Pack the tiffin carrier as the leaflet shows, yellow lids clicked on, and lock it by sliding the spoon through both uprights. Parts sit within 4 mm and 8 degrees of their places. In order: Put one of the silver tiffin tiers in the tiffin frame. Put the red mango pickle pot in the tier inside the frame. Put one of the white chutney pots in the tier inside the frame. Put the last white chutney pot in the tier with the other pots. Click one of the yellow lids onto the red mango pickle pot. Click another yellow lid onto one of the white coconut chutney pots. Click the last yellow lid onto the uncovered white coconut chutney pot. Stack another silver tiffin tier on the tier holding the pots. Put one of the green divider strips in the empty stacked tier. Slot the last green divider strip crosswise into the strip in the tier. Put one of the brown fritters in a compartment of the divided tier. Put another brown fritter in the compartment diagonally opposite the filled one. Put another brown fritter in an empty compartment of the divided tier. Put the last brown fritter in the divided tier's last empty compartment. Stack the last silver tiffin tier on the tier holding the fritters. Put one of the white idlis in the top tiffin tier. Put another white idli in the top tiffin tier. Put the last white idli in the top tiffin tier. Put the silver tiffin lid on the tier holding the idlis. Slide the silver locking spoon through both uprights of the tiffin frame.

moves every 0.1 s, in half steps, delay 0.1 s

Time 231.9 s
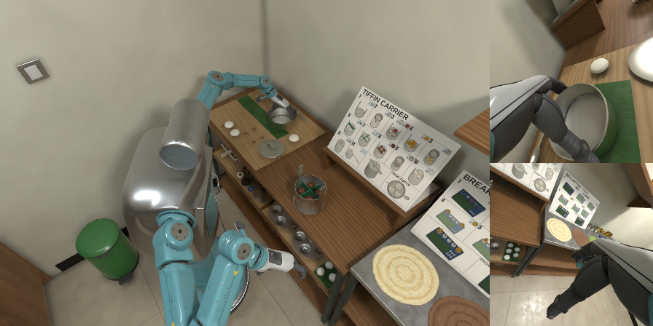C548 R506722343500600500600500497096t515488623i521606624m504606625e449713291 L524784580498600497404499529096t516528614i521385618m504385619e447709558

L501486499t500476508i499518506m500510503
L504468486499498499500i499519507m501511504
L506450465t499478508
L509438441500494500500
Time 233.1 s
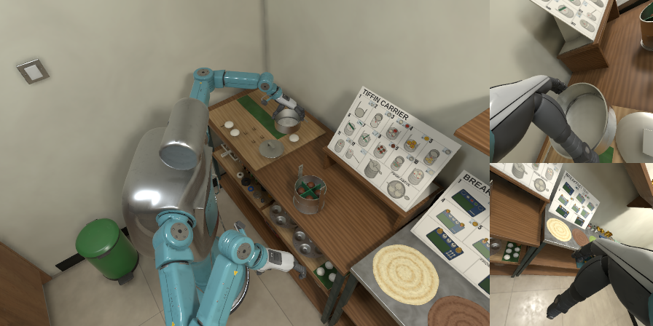C548 R506722343500600500600500497096t515488623i521606624m504606625e449713291 L530756544499600497401499512096t515525617i521384618m504385620e436704559

L517456399497482500500
L517458399497482500500
L516460398499482501500
L517462396500482500500e580490482
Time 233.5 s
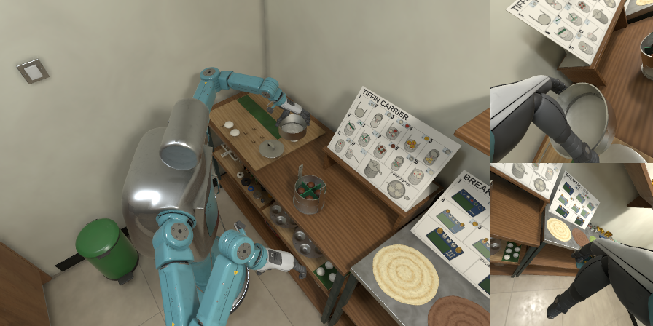C548 R506722343500600500600500497096t515488623i521606624m504606625e449713291 L534747522499600497400499499096t515525617i522384618m504385620e446704558

L517464396500482500500e588478473
L517466396500482500500
L516470395499482501500
L518472393499482501500
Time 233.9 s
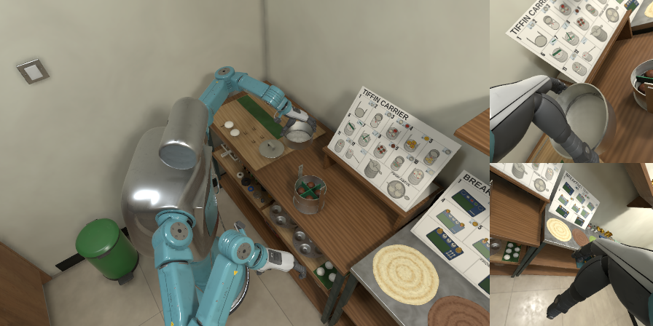C548 R506722343500600500600500497096t515488623i521606624m504606625e448712291 L538739500500600497401499485096t515525617i521384618m504385620e465701553

L518474393500484500500
L516480392500486500500e593476420
L518484393499486499500e583476416
L518490393500486500500e576478405
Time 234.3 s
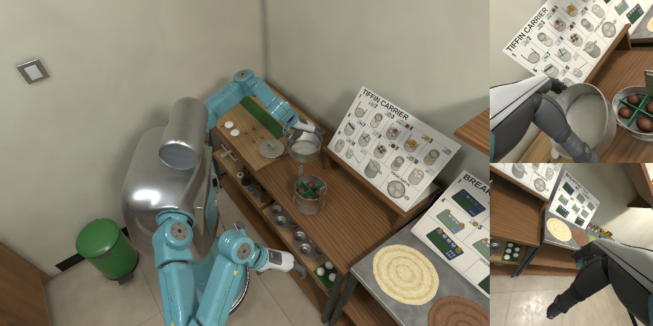C548 R506722343500600500600500497096t515488623i521606624m504606625e448712291 L541734477500600496404499473096t515525617i521384618m504385620e485697538

L517496396500488500500e565482405
L514508413500490500500
L509520441499494499500
L506520468499498499500
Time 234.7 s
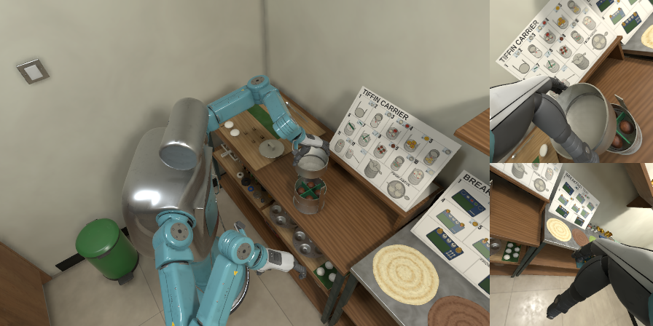C548 R506722343500600500600500497096t515488623i521606624m504606625e449713291 L545733456500600497407499464096t515525617i521385618m504385620e499693518

L501510489t501477507m500510502
hold
hold
hold
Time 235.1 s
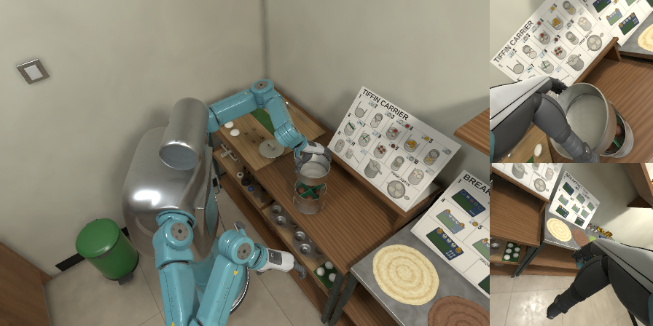C548 R506722343500600500600500497096t515488623i521606624m504606625e449713291 L545736452501600496407499463096t516524617i521384618m504385620e502694515

L500510500501498501500
L501522501504498502500
L501526501
L500526500501500501500
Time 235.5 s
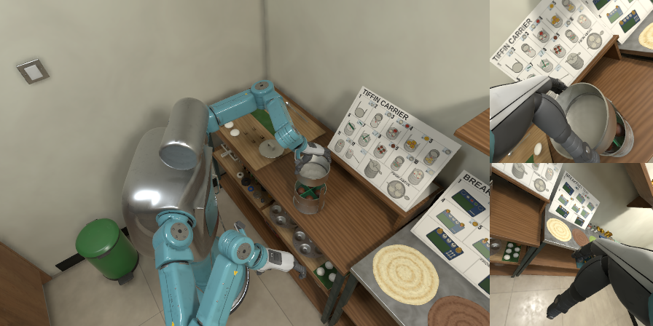C548 R506722343500600500600500497096t515488623i521606624m504606625e449713291 L545738452500600497407499462096t516524617i521384618m504385620e502695514

L500526500t499478507
L500530500
L500544500
L500556500
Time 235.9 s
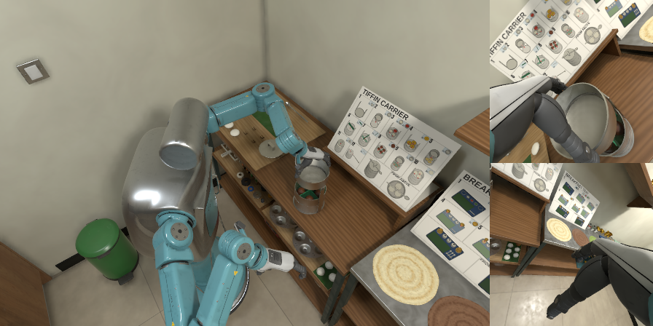C548 R506722343500600500600500497096t515488623i521606624m504606625e449713291 L546744452499600498407499462096t516524617i521384618m504385620e502699514

L500556500
L500548500e500518500
L500536500
L499524499
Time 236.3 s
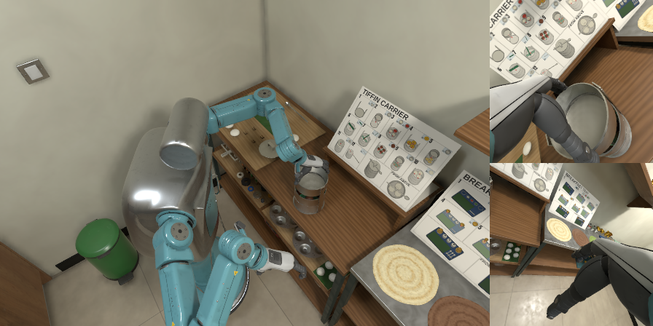C548 R506722343500600500600500497096t515488623i521606624m504606625e449713291 L546756452499600498407499462096t516524617i521384618m504385620e502704514

L499518499
L500514500
hold
L500502500
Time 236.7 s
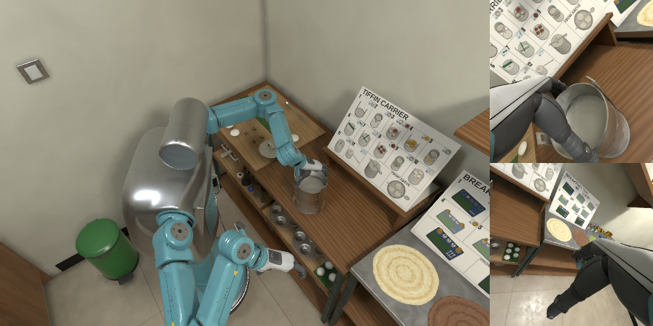C548 R506722343500600500600500497096t515488623i521606624m504606625e448712291 L546760452499600498407499462096t516524617i521384618m504385620e502707514

Lt498478507m501510502
hold
Lt500483506i500514505m501508501
Lt499495502i500505502m500503500
Lt500501500i500499500m499500500
Lt499501499i499499499m500499499
Lt503502498i500499499m500499499
Lt501502498i500499498m500498498
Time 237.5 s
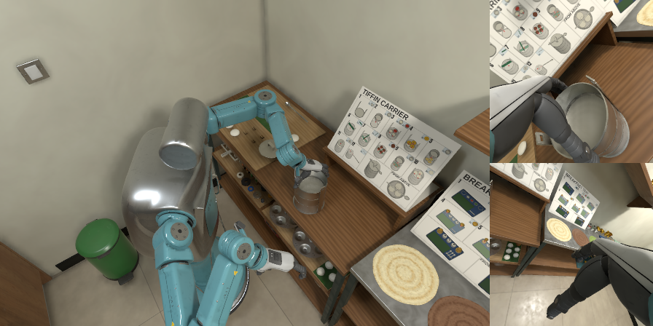C548 R506722343500600500600500497096t515488623i521606624m504606625e448712291 L545761452499600498407498462096t515526616i521382617m504383619e502707514

Lt499505496i500495496m500493495
Lt497508493i500491493m500490492
Lt499505496i500493495
Lt500502497
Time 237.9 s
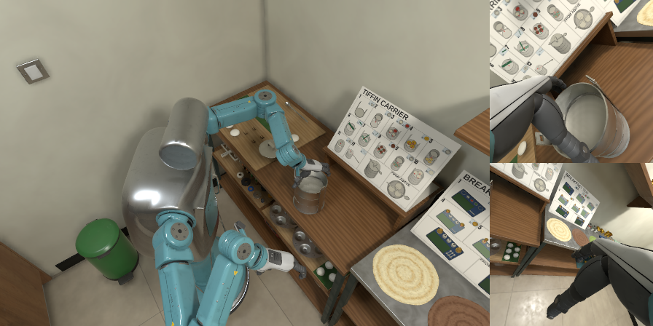C548 R506722343500600500600500497096t515488623i521606624m504606625e448712291 L546761452499600498407498462096t515533610i522375611m504375613e502707514

hold
L500494500
L500488500
L500474500
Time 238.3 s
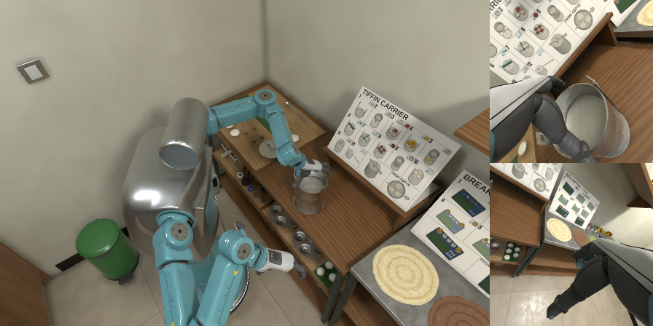C548 R506722343500600500600500497096t515488623i521606624m504606625e448712291 L546760452499600498407499462096t515534608i522373610m504372611e502707514

L500462500
L500450500
L500444500
L500448500e499466501
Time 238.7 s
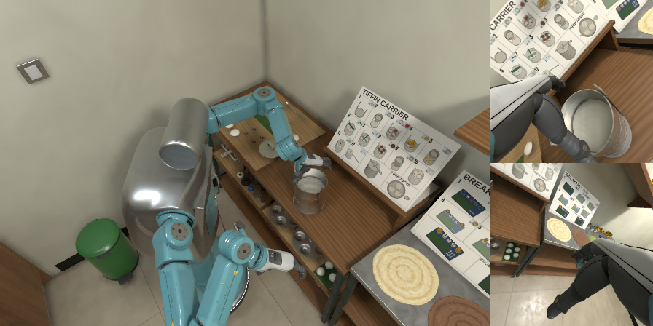C548 R506722343500600500600500497096t515488623i521606624m504606625e448712291 L545751452499600498407499462096t515534608i522373610m504372611e502703514

L500462500e499474501
L500480500
hold
hold
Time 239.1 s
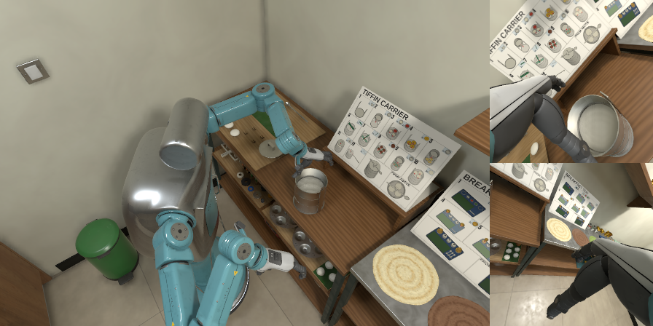C548 R506722343500600500600500497096t515488623i521606624m504606625e449713291 L545744452499600498407499462096t515534608i522373610m504372611e502698514

L500500500
Lt500498502i498503502m500508503
Lt501492507i497509507m500539505
Lt501486511i495515511m501570488
Lt497482511i496517510m502567469
Lt499486508i497513507m502540464
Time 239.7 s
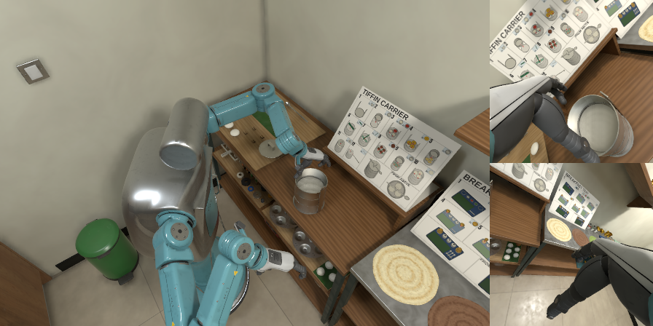C548 R506722343500600500600500497096t515488623i521606624m504606625e449713291 L545744452499600498407499462096t516523617i517384619m504430608e502698514

Lt502492504
Lt501497501
Lt500499500m500502494
L500498503t500497501i500503501
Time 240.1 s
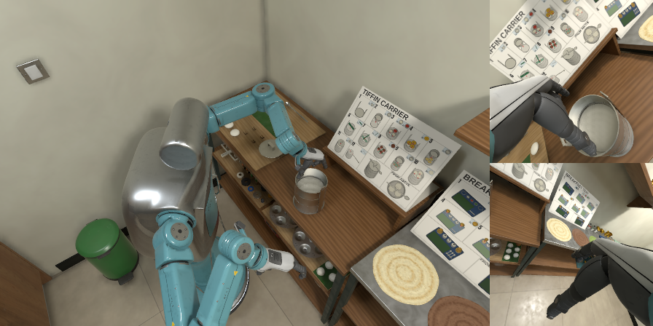C548 R506722343500600500600500497096t515488623i521606624m504606625e449713291 L545744452499600498407499462073t515513623i515394624m506455578e502698514

L499488517501506501500t500492502i500508502
L496480538503512500500t500487501i500511501
L493492568506520500500t500489500i500512500
L492512590507528502500t500490500i500512500
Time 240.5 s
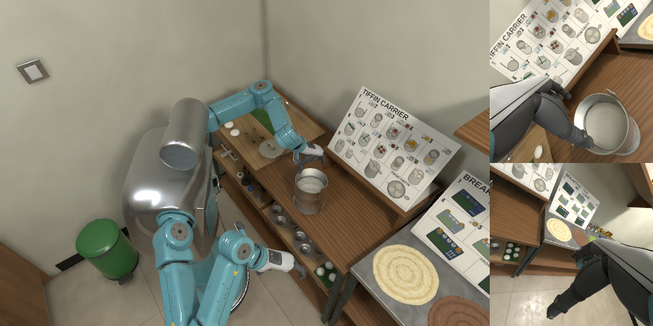C548 R506722343500600500600500497096t515488623i521606624m504606625e449713291 L545742457499600500405499468056t515502625i515405625m506456574e500697518

L493528600507534502500t500498500i500504500
L491534599508538500500t500487500i500513500m500500498e424516589
L490536592510538499500t500496500i500502500m501500500e422512578
L492534585508536500500t500491500i500510500m500500499
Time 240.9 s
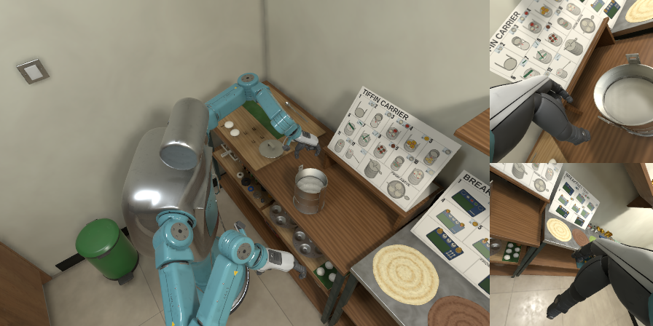C548 R506722343500600500600500497096t515488623i521606624m504606625e449713291 L543748478499600506400500493039t515491625i515418625m506456573e487701537

L492536582508536500500t500502500i500496500m500500501
L491536580510538499500
L491536580509538498500
L493538579507538496500
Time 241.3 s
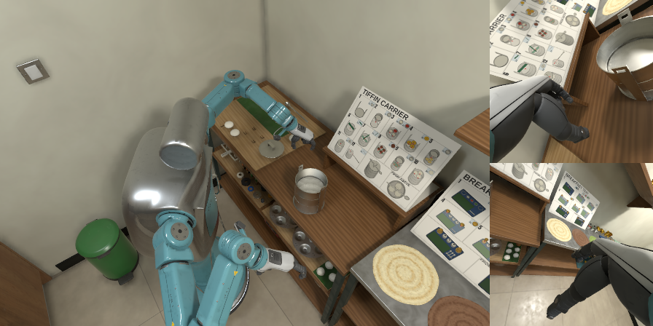C548 R506722343500600500600500497096t515488623i521606624m504606625e448713291 L542755496502599513402500521040t515491625i515415625m506456574e471704550

L493538579507538496500
L491538580509536495500
L490540582509536495500
L491540583509538495500
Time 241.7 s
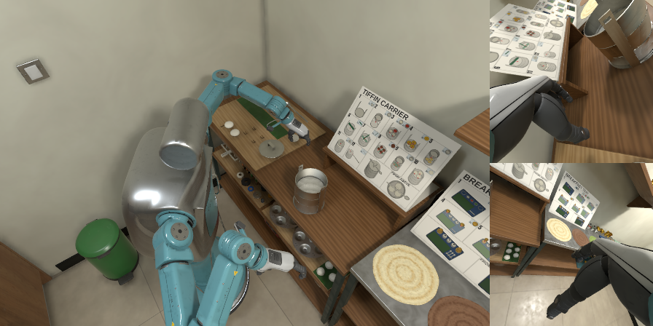C548 R506722343500600500600500497096t515488623i521606624m504606625e448713291 L540763513510598517411501546041t515492625i515414625m506456574e456706556

L492542587507538493500
L490546592507538493500
L490548594506536495500
L490546592506532495500
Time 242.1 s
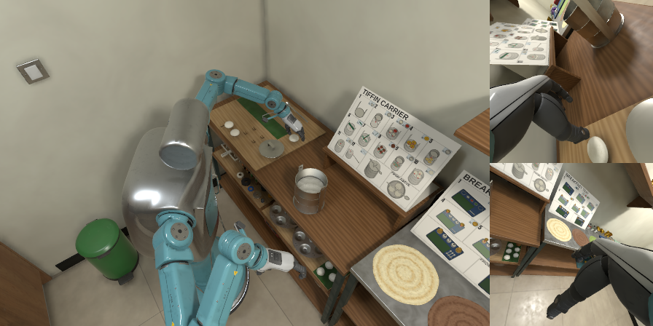C548 R506722343500600500600500497096t515488623i521606624m504606625e448713291 L538773532518597518427501569041t515492625i515414625m506456574e447707558

L492536572503524495500
L496524549502516496500
L499512525
hold
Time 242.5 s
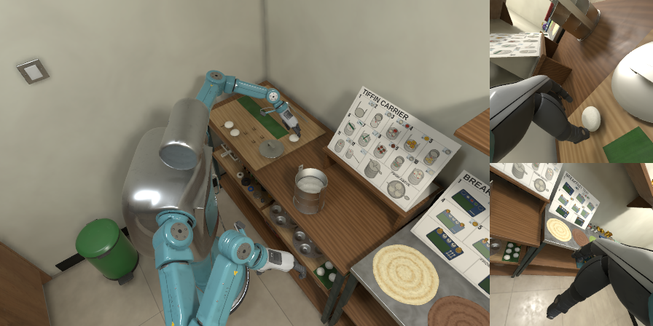C548 R506722343500600500600500497096t515488623i521606624m504606625e448713291 L537780546524596516439502579041t515492625i515414625m506456574e447708558

hold
hold
L503518500503500500500
L507536502
L505542503
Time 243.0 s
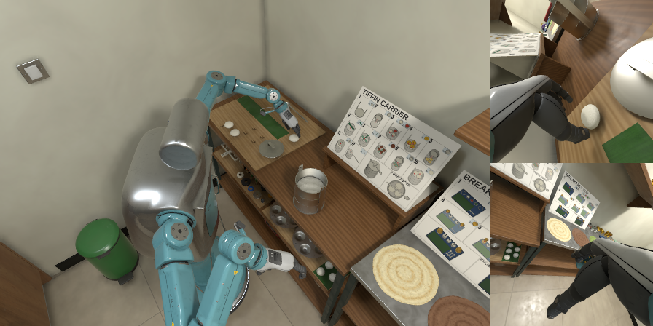C548 R506722343500600500600500497096t515488623i521606624m504606625e449713291 L537781547524596517439502579041t515492625i515414625m506456574e447708558

L504536502
L500530500
L500524500
L500514500
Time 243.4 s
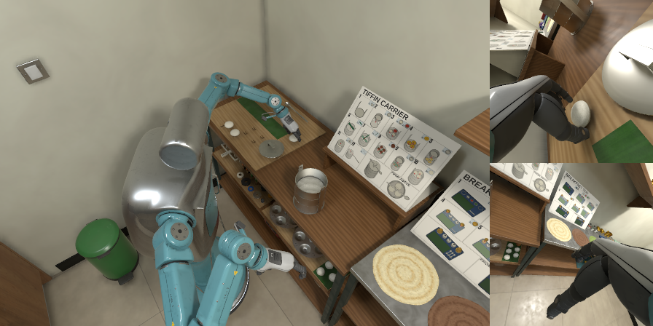C548 R506722343500600500600500497096t515488623i521606624m504606625e449713291 L538789547524596517439501579041t515492625i515414625m506456574e451711557

hold
L500500500
L500500500
Lt500498500i500503500
Lt500492500i500508500
Lt500489500i500512500
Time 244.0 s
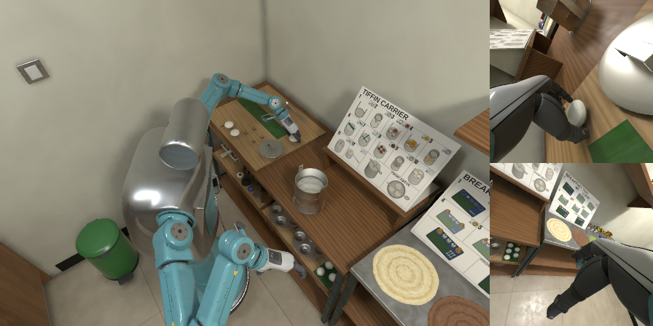C548 R506722343500600500600500497096t515488623i521606624m504606625e449713291 L538791547524595517439501579040t515491625i515416625m506456574e451711557

Lt500490500i500512500
Lt500499500i500501500
Lt500499499i500503499m500500499
L500498500t500498499m500500497
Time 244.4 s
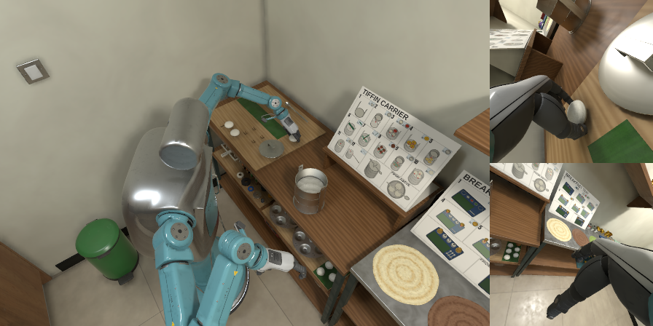C548 R506722343500600500600500497096t515488623i521606624m504606625e449713291 L538791547524596517439501579030t515485625i515423626m506456574e451711557

L500490500t500495499i500505499
L500476497m500500497
L502454487m500500497
L504438472m500500497
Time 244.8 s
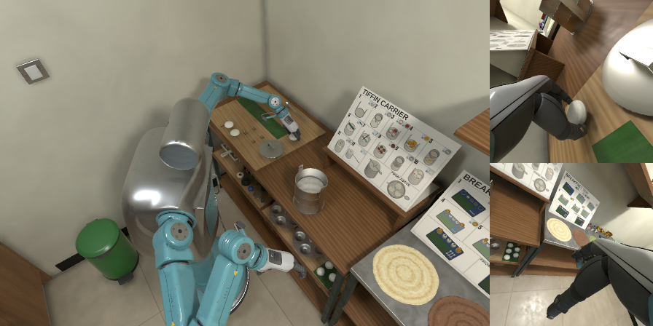C548 R506722343500600500600500497096t515488623i521606624m504606625e449713291 L538787546524595517439501579030t515485624i515424625m506456570e451711557

L507432448500502500500
L510432427
L512438414
L514446407499502501500e520488498
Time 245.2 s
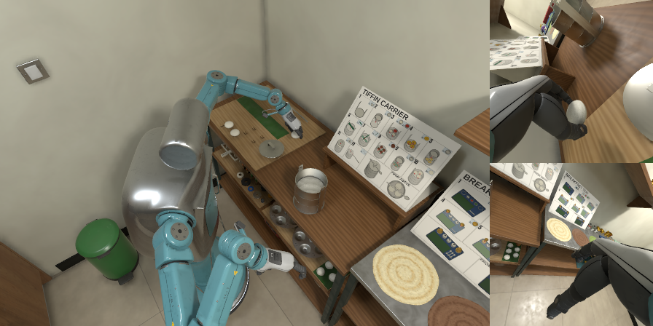C548 R506722343500600500600500497096t515488623i521606624m504606625e449713291 L540773534524595517439501580030t515485624i515424625m506456568e448708558

L513452403
L514454402
L514460402500502500500
L514460402499502499500
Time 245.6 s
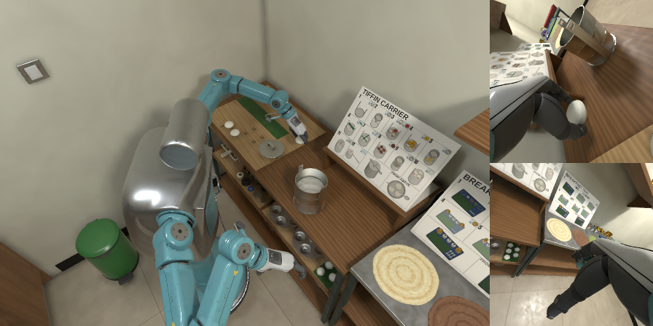C548 R506722343500600500600500497096t515488623i521606624m504606625e449713291 L543763514524596517440501580030t515485624i515424625m506456568e454706557

L513462400497502500500
L514464399e564484473
L514464399500502500500
L514464399500504500500
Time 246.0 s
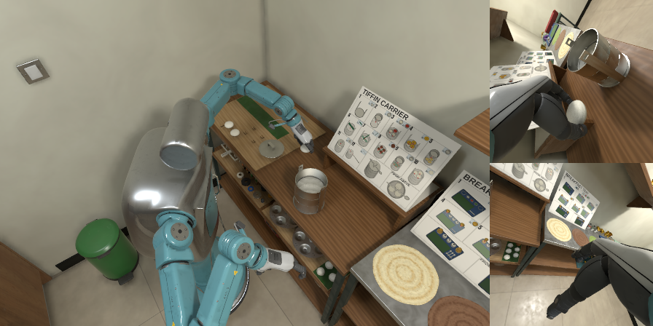C548 R506722343500600500600500497096t515488623i521606624m504606625e449713291 L546755492524596516441501581030t515485624i515424625m506456568e465704552

L513466397
L514468399
L514468402499502499500
L512472409
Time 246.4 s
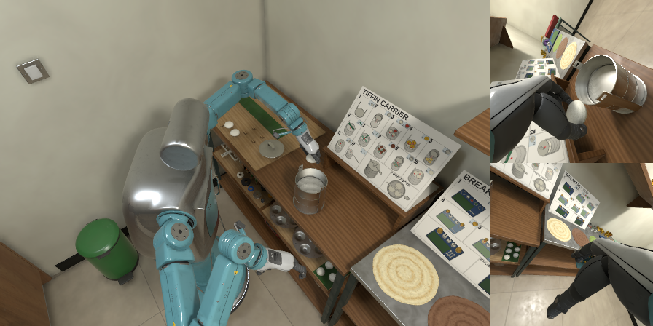C548 R506722343500600500600500497096t515488623i521606624m504606625e449713291 L549748470525596516443501582030t515485624i515424625m506456568e480700543

L510478427e544478453
L507484448e532482461
L503490473
hold
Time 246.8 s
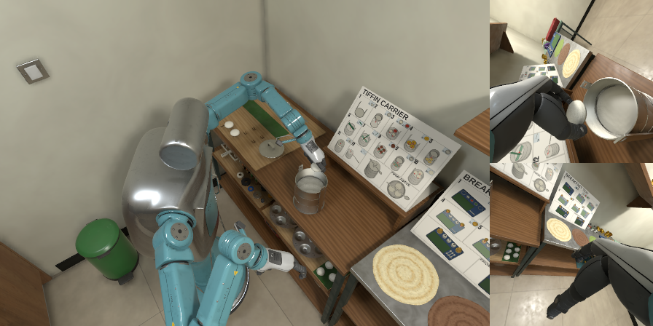C548 R506722343500600500600500497096t515488623i521606624m504606625e449713291 L551743456525596515443502582030t515485624i515424625m506456568e490696533

hold
hold
L503520500
L503542500
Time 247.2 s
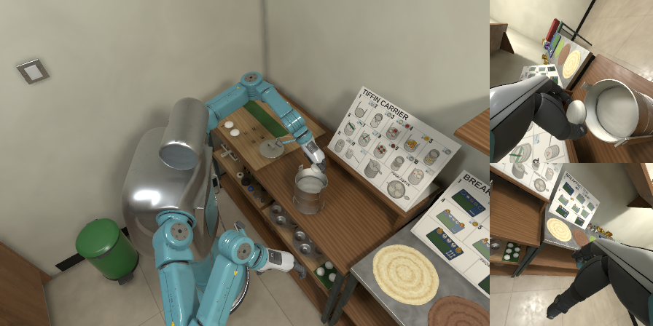C548 R506722343500600500600500497096t515488623i521606624m504606625e448713291 L551743456525596515443502582030t515485624i515424625m506456568e491697532

L504560499
L503566500
L501562499
L500552500
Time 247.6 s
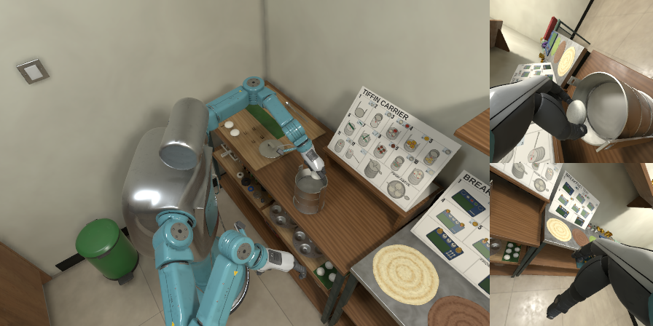C548 R506722343500600500600500497096t515488623i521606624m504606625e448713291 L552756456525596515443502582030t515485624i515424625m506456568e491702532

L500536500
L501524501
L500518500
L500518500
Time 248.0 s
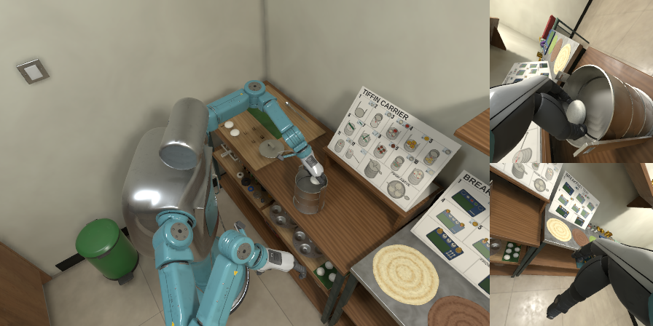C548 R506722343500600500600500497096t515488623i521606624m504606625e448712291 L552763456525596515443502582030t515485624i515424625m506456568e492707532

L500518500501500501500
L500516500
L500510500
hold
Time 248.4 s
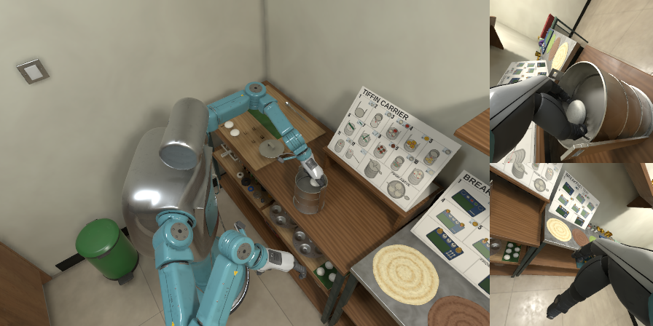C548 R506722343500600500600500497096t515488623i521606624m504606625e448712291 L552767456525596515443501582030t515485624i515424625m506456568e492708531

hold
hold
L496500501e498492504
Lt499496500i501505500m500500499
L499498501
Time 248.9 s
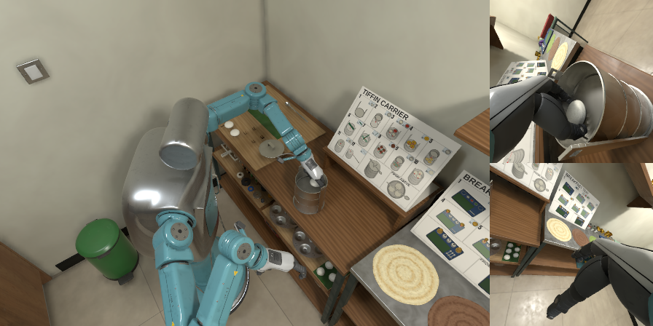C548 R506722343500600500600500497096t515488623i521606624m504606625e449713291 L552767456525596516443501582030t515485624i515424625m506456568e492708531

hold
hold
Lt500496500i500503500
Lt500499500i500501500
Lt500501500i500499500
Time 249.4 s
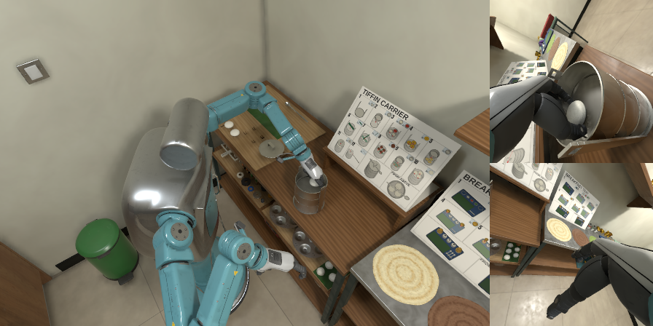C548 R506722343500600500600500497096t515488623i521606624m504606625e449713291 L551767456525596515443501582030t514485624i515424625m506456567e492708531

Lt500502500i500499500
Lt500502500i500498500
Lt500503500i500498500
Lt500504500i500495500
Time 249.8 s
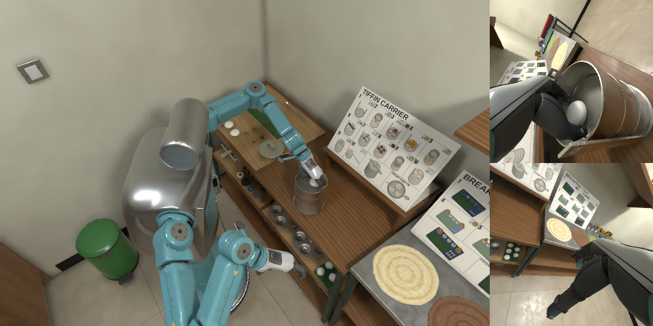C548 R506722343500600500600500497096t515488623i521606624m504606625e449713291 L551767456525596515443501582033t514487624i515422626m506456567e492708531

Lt501502500m500500503
Lm500500505
Lm500500505
L500498500m500500504
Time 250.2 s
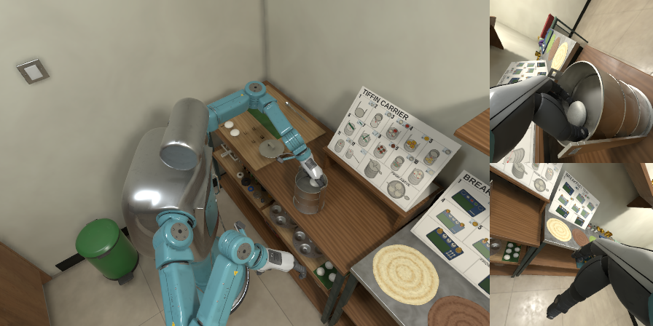C548 R506722343500600500600500497096t515488623i521606624m504606625e449713291 L551767456525596515443501582038t515490624i515418626m506456570e492708531

L499488501
L499474501
L500450500
L499428501
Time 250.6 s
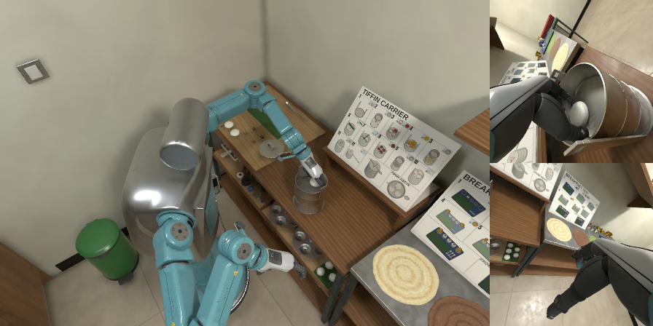C548 R506722343500600500600500497096t515488623i521606624m504606625e449713291 L551765456525596515443501582038t515490624i515418626m506456574e492706532

L489414512
L479416527499502501500
L459444553498506504500
L442478576495508507500e427492565
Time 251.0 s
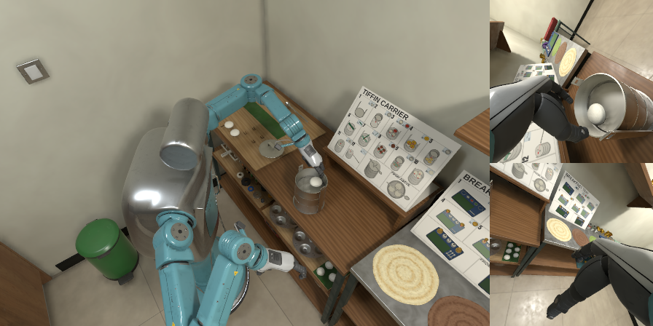C548 R506722343500600500600500497096t515488623i521606624m504606625e449713291 L549748459525596515444502583038t515490624i515418626m506456574e489700535

L434500588495510510500
L434510588495512510500
L433516587494514511500
L433520587495514512500
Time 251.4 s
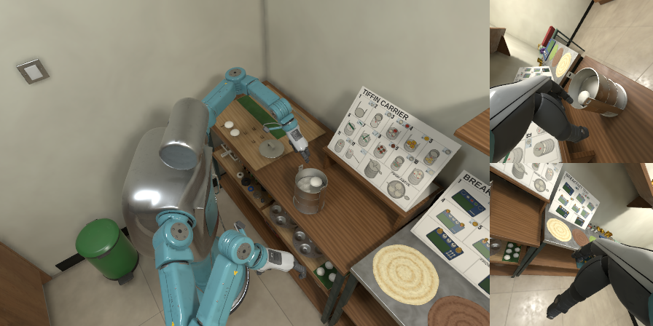C548 R506722343500600500600500497096t515488623i521606624m504606625e449713291 L536746476521597510450502587038t515490624i515418626m506456574e471700549

L434522588495516512500
L435524587494516514500
L435526587495516515500
L435528587495516515500
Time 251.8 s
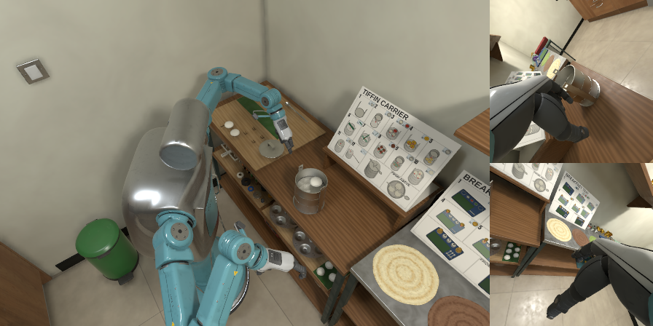C548 R506722343500600500600500497096t515488623i521606624m504606625e449713291 L521750494514599504460502592038t515490624i515418626m506456574e450704558

L435530587496516517500
L435530587496518517500
L437530588496518517500
L438530587496518517500e462506502
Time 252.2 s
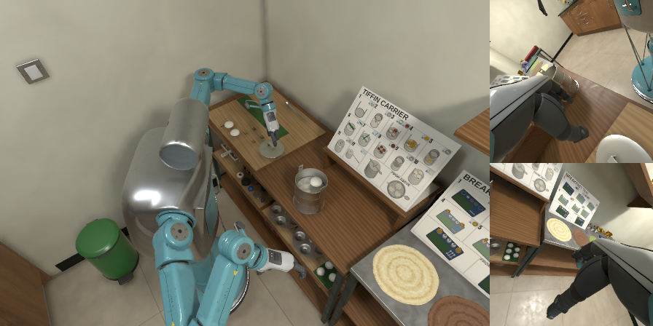C548 R506722343500600500600500497096t515488623i521606624m504606625e449713291 L507755512503600499471502596038t515490624i515418626m506456574e435705559

L437532586498518518500e469508501
L437532586499516517500
L435532587499516517500
L434534585499518517500
